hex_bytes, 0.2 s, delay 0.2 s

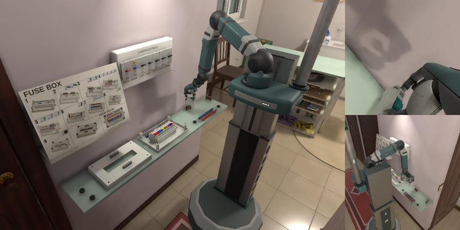R 150 788 1404, 16 98 12, -76 4 65, 24, tips 15 19 124, 17 73 125, 6 43 67. Base. Camera 936, 1 56 83, 100 -3 0

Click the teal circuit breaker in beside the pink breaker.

800800800800800800E738008008008008008008008007ED800800800
